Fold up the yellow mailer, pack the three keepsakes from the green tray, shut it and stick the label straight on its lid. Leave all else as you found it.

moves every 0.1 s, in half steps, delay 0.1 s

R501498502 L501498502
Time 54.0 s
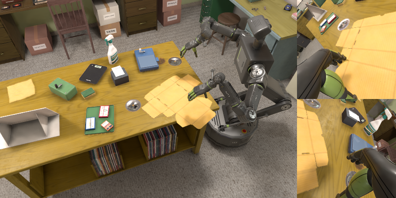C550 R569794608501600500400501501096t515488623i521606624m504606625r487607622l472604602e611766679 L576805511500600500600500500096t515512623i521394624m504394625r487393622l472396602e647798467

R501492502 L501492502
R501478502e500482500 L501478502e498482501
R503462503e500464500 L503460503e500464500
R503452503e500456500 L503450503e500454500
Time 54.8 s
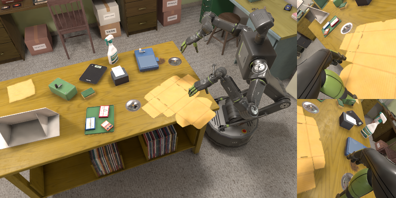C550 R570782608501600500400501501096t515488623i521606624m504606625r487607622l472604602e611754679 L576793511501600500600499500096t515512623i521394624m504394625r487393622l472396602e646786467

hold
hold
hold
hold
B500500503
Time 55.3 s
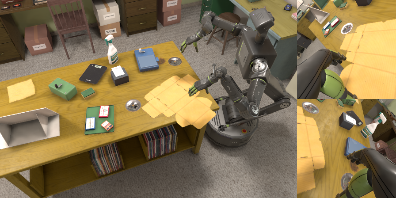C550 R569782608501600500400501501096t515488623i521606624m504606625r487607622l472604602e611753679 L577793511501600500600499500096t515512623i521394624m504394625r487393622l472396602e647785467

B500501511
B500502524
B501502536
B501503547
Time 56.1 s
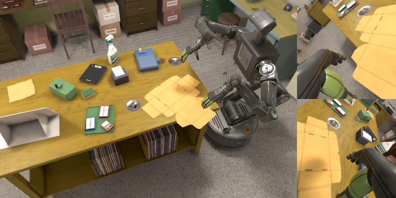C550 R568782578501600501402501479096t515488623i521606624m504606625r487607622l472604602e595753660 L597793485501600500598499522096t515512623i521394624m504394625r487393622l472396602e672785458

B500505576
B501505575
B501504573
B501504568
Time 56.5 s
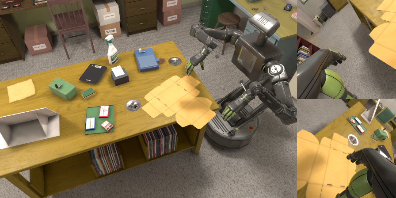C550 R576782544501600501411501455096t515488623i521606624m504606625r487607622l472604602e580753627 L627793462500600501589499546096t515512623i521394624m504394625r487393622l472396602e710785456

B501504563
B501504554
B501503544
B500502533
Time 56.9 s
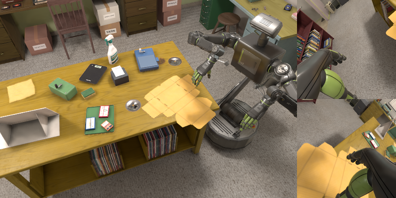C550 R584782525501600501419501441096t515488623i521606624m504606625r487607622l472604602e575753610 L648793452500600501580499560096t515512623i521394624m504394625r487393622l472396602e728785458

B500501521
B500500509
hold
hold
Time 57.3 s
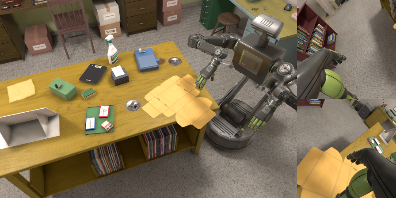C550 R588782520501600501422501437096t515488623i521606624m504606625r487607622l472604602e574753602 L655793450500600501577500564096t515512623i521394624m504394625r487393622l472396602e737785461

hold
hold
hold
Lt514491502i501494498m500497500
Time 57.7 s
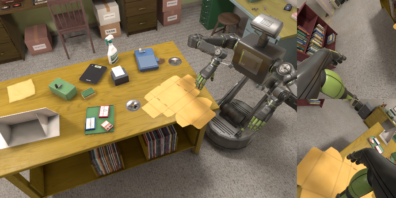C550 R588782520501600501422501437096t515488623i521606624m504606625r487607622l472604602e574753602 L655793450500600501577499564096t515512623i521394624m504394625r487393622l472396602e737785461

Lt545464498i502482491m500486497r499494498l499499499
Lt559434481i504473484m500477494r498484493l497496498
Lt542414461i505470477m500466485r496469483l492489492
Lt502418453i503480483m500471484r496475485l489481483
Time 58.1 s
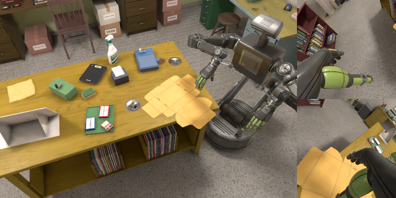C550 R588782520501600501422501437096t515488623i521606624m504606625r487607622l472604602e574753602 L655793450500600501577499564067t578451607i525369610m504369619r485376614l469393600e737785461

Lt480446468i502490490m500478484r497480484l492487488
Lt481476486
Lt490495500i497507506m500502501r499496495l499500500
Lt496511508i491533521m500534519r501519513l499505504
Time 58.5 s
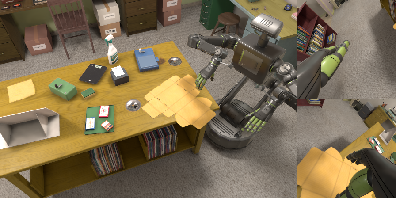C550 R588782520501600501422501437096t515488623i521606624m504606625r487607622l472604602e574753602 L655793450500600501577499564029t560399576i526361603m504348604r483357599l462381590e737785461

Lt490525512i490565525m500585511r503565520l504537515
Lt480538508i495573513m502598471r507595489l513571499
Lt468545496i500555501m503569451r506578454l516571468
Lt476533494r505539452l507541458
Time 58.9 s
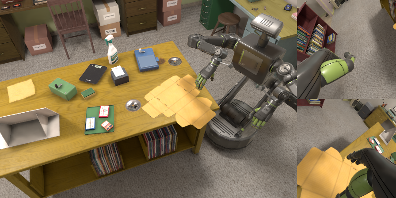C550 R588782520501600501422501437096t515488623i521606624m504606625r487607622l472604602e574753602 L655793450500600501577499564000t538435587i517441627m505453590r489453595l472451591e737785461

Lt485519494i500510497r501508476l504510470
Li500504499m500500496r500501493l503500489
Lt496503498i500503499r500499495l501500496
Rt515509502i501506498m500502500
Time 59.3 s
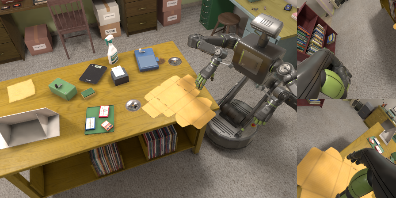C550 R588782520501600501422501437096t515488623i521606624m504606625r487607622l472604602e574753602 L655793450500600500577499564000t523454581i517450625m506456575r490460569l477461561e737785461

Rt545536498i502518491m500514497r499507498l499501499
Rt559566481i504527484m500523494r498516493l497504498
Rt541586461i505530477m500535485r496531482l493511492
Rt502582453i503520483m500529483r496525485l489519483
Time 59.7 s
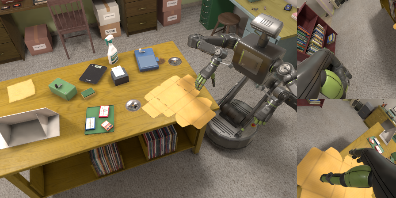C550 R588782520501600501422501437068t577549608i525631610m504631619r485624614l469607600e574753602 L655793450500600501577499564000t521456580i517452624m506456574r490459566l477461560e737785461

Rt481554467i502511489m501519487r497520484l492513488
Rt482525484i501504495m501509492
Rt491505499i497493506m500498502
Rt496490508i491466522m499463519r500483512l499495503
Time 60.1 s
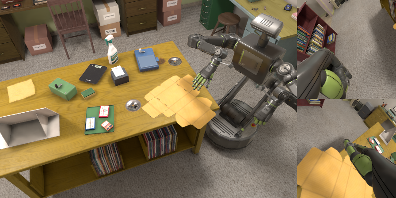C550 R588782520501600501422501437029t561601575i526639602m505650605r483643599l462619590e574753602 L655793450500600501577499564000t521456580i517452624m506456574r490459566l477461560e737785461

Rt490474513i490435524m500414509r504431519l504464515
Rt479461509i495427513m502405473r507402487l512429499
Rt468455497i500446500m502435454r507421453l516429467
Rt474467493i501475496m502477463r504465451l508458455
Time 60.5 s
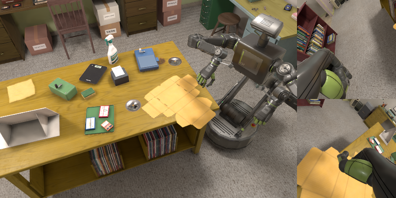C550 R588782520501600501422501437000t543571588i517564628m505554603r488557606l473563601e574753602 L655793450500600501577499564000t521456580i517452624m506456574r490459566l477461560e737785461

Rt485481495i500496499r501494475l505489472
Rt492495497i499501500m500498493r500500493l503500492
Rt497499499m500500495r500500497l501501496
R501500502499500498500t498499499m500500497
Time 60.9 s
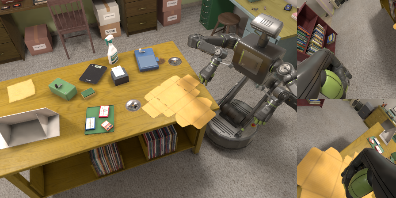C550 R588782520501600501422501437000t523545581i517549625m506543576r490540567l477538563e574753602 L655793450500600501577499564000t521456580i517452624m506456574r490459566l477461560e737785461

R504502499496502493500
R509506495493506482500e498506501
R515510490490510474500i500502501e497508505
R519514486488512462500i500502501e497514503
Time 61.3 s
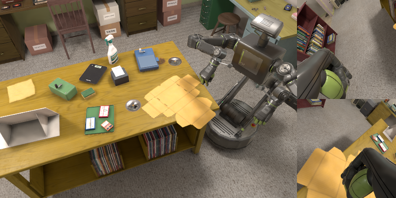C550 R589783518510600497421506439000t522544581i517546624m506544575r490540566l478539560e574754602 L655793450500600501577499564000t521456580i517452624m506456574r490459566l477461560e737785461

R524512479485518452500e495518507
R527508474483524444500e495520507
R530502471480528435500e495522507
R529492467480534425500e494530511
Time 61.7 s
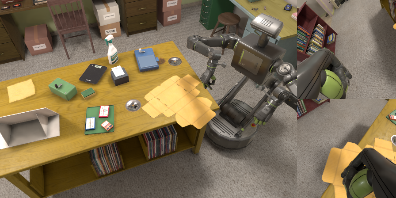C550 R598785511550585480420535452000t522544581i517548625m506544575r490540566l478539560e573759603 L655793450500600501577499564000t521456580i517452624m506456574r490459566l477461560e737785461

R522480462479542412500e493532514
R510468460482550404500e495530512
R492456457484554397500e495534515
R470444457486560387500e496536517 Le500500500
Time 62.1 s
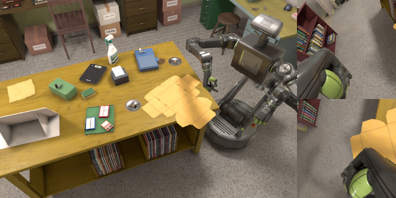C550 R601777500579531447448580470000t522544581i517548625m506544575r490540566l478539560e572766606 L655793450500600501577499564000t521456580i517452624m506456574r490459566l477461560e737785461

R442436461487564379500e496538520
R410440467489564372500e497542521
R381438473491564365500e499538517
R362450482490560360500e501538513
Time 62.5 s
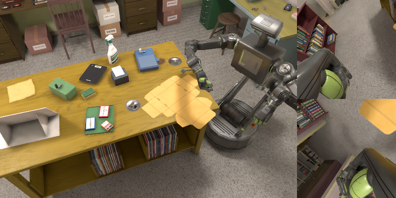C550 R585762491547470417515595474000t522544581i517548625m506544575r490540566l478539560e571772609 L655792450500600500577499564000t521456580i517452624m506456574r490459566l477461560e737785461

R356464490486556359500e502540509
R357476497483552358500e504536505
R371496504481546365500e504532499
R383516506479542372500e505530490
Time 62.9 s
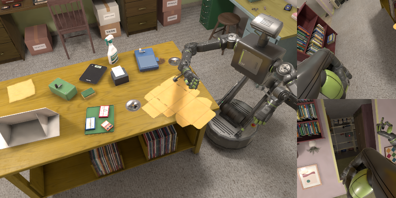C550 R550755488465456417576538447000t522544581i517548625m506544575r490540566l478539560e571779611 L655793450500600500577499564000t521456580i517452624m506456574r490459566l477461560e737785461

R397538510477538377500
R417554511480534385500
R437568510482532391500
R458576507486530398500
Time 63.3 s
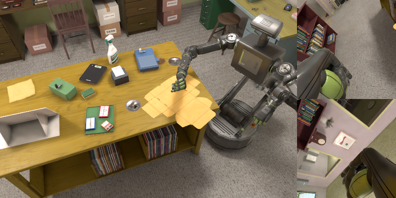C550 R527767491421502438557462427000t522544581i517548625m506544575r490540566l478539560e573786609 L655793450500600500577499564000t521456580i517452624m506456574r490459566l477461560e737785461

R479584503488528404500
R497582503490526413500
R511582501493522422500
R520576504496520429500e508518482
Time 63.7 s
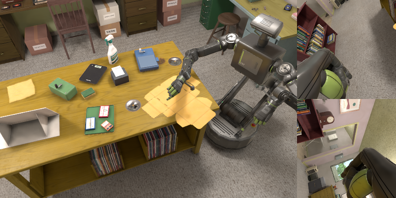C550 R524790492433558453496435424000t522544581i517548625m506544575r490540566l478539560e575792605 L655793450500600500577499564000t521456580i517452624m506456574r490459566l477461560e737785461

R527574503499520435500e507510483
R529564506501518443500
R529556506503514452500
R529546506503512460500
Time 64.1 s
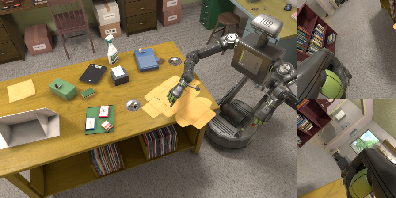C550 R530805493456581461462444427000t522544581i517548625m506544575r490540566l478539560e576794603 L655793450500600501577499564000t521456580i517452624m506456574r490459566l477461560e737785461

R525534505504510468500
R520524504503508476500
R512514505501506486500
R507506505500502494500
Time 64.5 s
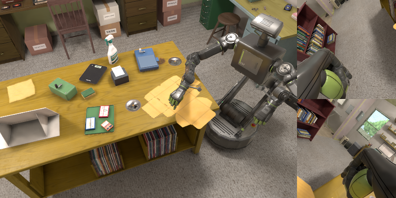C550 R536813494472590466445456429000t522544581i517548625m506544575r490540566l478539560e578796601 L655793450500600501577499564000t521456580i517452624m506456574r490459566l477461560e737785461

hold
hold
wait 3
R498496504
R500494506
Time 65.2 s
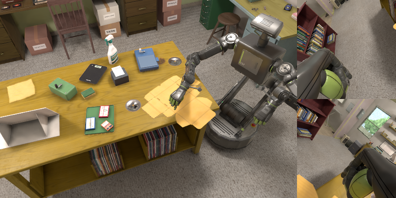C550 R536813494473590466445457429000t522544581i517548625m506544575r490540566l478539560e578796601 L655793450500600501577499564000t521456580i517452624m506456574r490459566l477461560e737785461

hold
hold
hold
R501538502 L476504542500514506500
R501570502e510528505 L451512580499528508500
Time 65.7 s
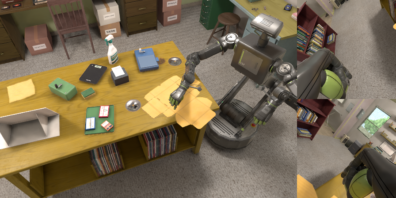C550 R536813494473590466445457429000t522544581i517548625m506544575r490540566l478539560e578796601 L655793450500600501577499564000t521456580i517452624m506456574r490459566l477461560e737785461

R500556503 L440516595499534508500
R498518504 L441516594501536510500
L445516593499534511500
R504496502502500499500 L445516593499534511500
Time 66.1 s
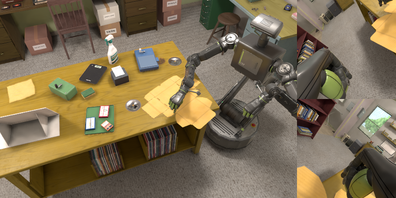C550 R536824494473590466445457429000t522544581i517548625m506544575r490540566l478539560e579800602 L641797470493600501591506541000t521456580i517452624m506456574r490459566l477461560e726792461

L443516592501534510500
L443518590501534510500
L444518591499534511500
L444518591499534511500
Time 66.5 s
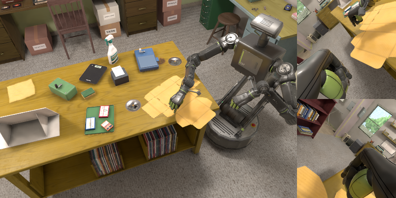C550 R536823494474591467444458429000t522544581i517548625m506544575r490540566l478539560e579800602 L629800488487599503597512519000t521456580i517452624m506456574r490459566l477461560e716798462

L444520591499534511500
L446522590501532510500
L444522588501532510500
L444522588499534511500
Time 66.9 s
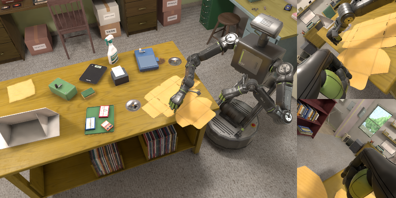C550 R536823494474591467444458429000t522544581i517548625m506544575r490540566l478539560e579800602 L614806510480598508597520491000t521456580i517452624m506456574r490459566l477461560e698806469

L444526588501534513500
L446528587502532511500
L447532586501532510500
L448536583499534511500
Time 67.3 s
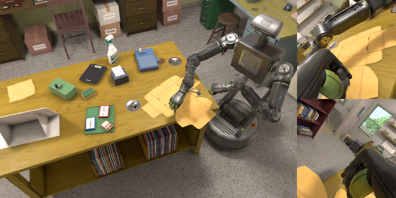C550 R536823494474591467444458429000t522544581i517548625m506544575r490540566l478539560e579800602 L603811526476596513591527470000t521456580i517452624m506456574r490459566l477461560e689810475

L452548573499534511500
L462554560501528510500
L481534533501516507500
L497510508
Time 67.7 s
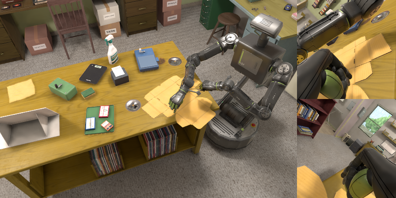C550 R536823494474591467444458429000t522544581i517548625m506544575r490540566l478539560e579800602 L591823544473594519578533447000t521456580i517452624m506456574r490459566l478461560e680816484

hold
L503498497500500500500
hold
hold
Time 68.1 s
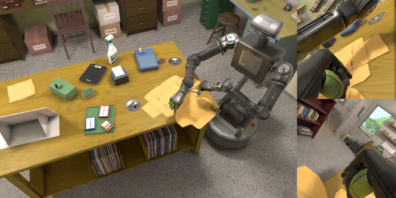C550 R536823494474591467444458429000t522544581i517548625m506544575r490540566l478539560e579800602 L591823544472594519577534446000t521456580i517452624m506456574r490459566l478461560e680816484

hold
L503496500
R503496497
L503496500
hold
L503498500
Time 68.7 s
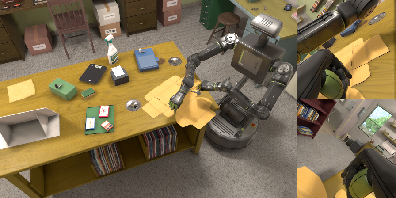C550 R536823494474591467444458429000t522544581i517548625m506544575r490540566l478539560e579800601 L591823544472594519577534447000t521456580i517452624m506456574r490459566l478461560e680816484

hold
R501508504 L500508500
R499526508 L495526497500498500500
R498540510 L492540494
R498542510 L493542495500496500500
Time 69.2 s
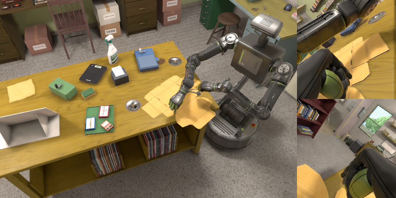C550 R536826495474591467444458429000t522544581i517548625m506544575r490540566l478539560e579801602 L590826543472594519578534447000t521456580i517452624m506456574r490459566l478461560e681817484

R499542508500498500500 L496542495
R500542506 L499544498501498502500
R501540504 L499538498501498502500
R503532500 L500526500500498500500
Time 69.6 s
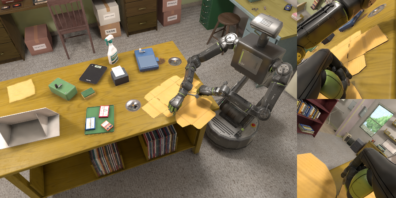C550 R535836497474591466445458428000t522544581i517548625m506544575r490540566l478539560e581806604 L589835542472594519579534449000t521456580i517452624m506456574r490459566l478461560e684821486

R503520500 L500512500
R501508502
Ri500499500
hold
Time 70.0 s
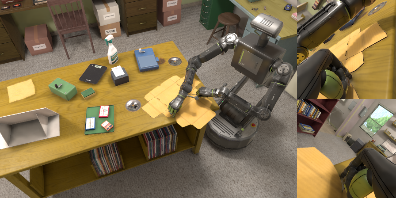C550 R535840497474590466445457428000t522544581i517549625m506544575r490540566l478539560e582808604 L588838542471594519579535449000t521456580i517453624m506456574r490459566l478461560e685822487

hold
R505504509503496497500 L492506497499494498500
R509502519505494496500 L484504490499490498500
R509502519506494498500i500498499 L487504482499492498500
R505500514 L499502474499494498500
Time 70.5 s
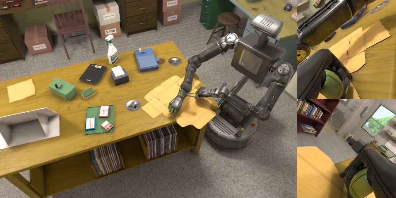C550 R536840499476591466447459426000t522544581i517551625m506544575r490540566l478539560e581807606 L586838541470594518581535453000t521456580i518454624m506456574r490459566l478461560e684822488

L511502464
R500500503502502499500 L522502455i500499500
R497500500500504500500 L528502447
R494500500 L528502438500496500500i500499500
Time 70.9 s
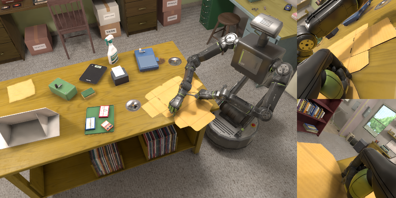C550 R536840500477591467447460426000t522544581i517549625m506544575r490540566l478539560e581807607 L589838533470594517582534454000t521456580i517452624m506456574r490459566l478461560e690821483

R490502504498504501500 L526502429500494500500i499497501
R487502509 L522502425499492498500i499496501
R485502516500504500500i500499500 L517502422499488498500i500502499
R481502524502504499500 L511502421499484498500i501504498
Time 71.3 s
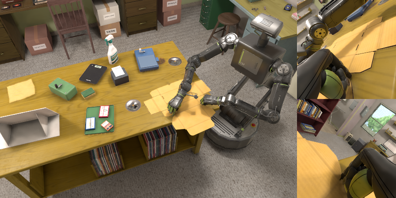C550 R535840500475591466446458427000t521544581i517547624m506544575r490540566l478539560e581807606 L594838521469594516584535457000t521456580i517449625m506456574r490459566l478461560e697819478

R482502531 L503500421499480498500i501505498
R482502540504500499500e488486532 L495500422499476498500i501505498
R485502550507498496500 L485502425500474500500i500500501
R489502563509496495500 L477502428500472500500i500501500
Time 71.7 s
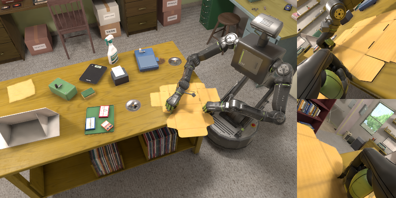C550 R530840506476592468444460427000t522544581i517548625m506544575r490540566l478539560e579805613 L594838502467594511590534472000t521456580i518455623m506456574r490459566l478461560e703817475

R498502571506492495500i500498499 L467496438500470500500i500501500
R506502580505488496500 L460494448498470501500i500499500
R514504580506484498500 L457496463497476500500
R522504579504482499500i500498499 L459496475497480500500
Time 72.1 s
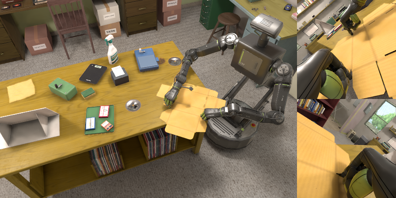C550 R530840519480593470448464423000t522544581i517549625m506544575r490540566l478539560e577802625 L588838489466594505593534490000t521456580i518455623m506456574r490459566l478461560e700818476

R532506576502480499500i500499500 L460498485500482500500
R539506572502478499500 L462498493500484500500
R544506568503476500500 L466496501498488501500
R549504566503474500500i501493498 L468496506498490501500
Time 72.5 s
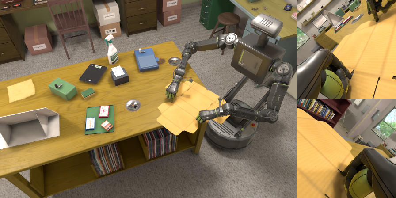C550 R537840537485593468461464415000t522544581i516553626m506544575r490540566l478539560e578795646 L578838485466594499594534503000t521456580i518453624m506456574r490459566l478461560e689818480

R557504562502474499500i501492497 L472498511
R560506557502472499500i501491497 L476498515500496500500
R558506548503474497500i501492497 L483498517
R555508539503476497500i501494498 L488498516
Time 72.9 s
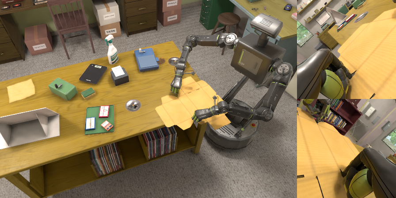C550 R546839548490593465476464410000t522544581i517551625m506544575r490540566l478539560e581790656 L572838487466594498594534507000t521456580i518452624m506456574r490459566l478461560e685818483

R553508533504476499500i501493498 L492498515i499496502
R549508529504478499500 L495498515498502501500i500500501
R536508519502484499500i501491497 L495498510i499497501
R520504514502490499500 L497494503i500503499
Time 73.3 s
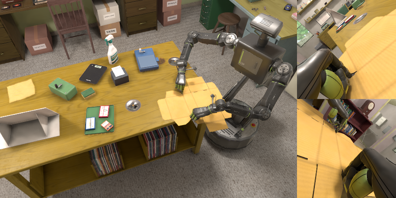C550 R556839555496593465491464407000t522544581i517548625m506544575r490540566l478539560e584788663 L570838490466594497594534507000t521456580i517450625m506456574r490459566l478461560e682818485

R509484516 L499474490i500501500
R503460521 L501452483501498502500
R500440516 L504438486501496502500
R505438509i500502501e502470511 L506438492
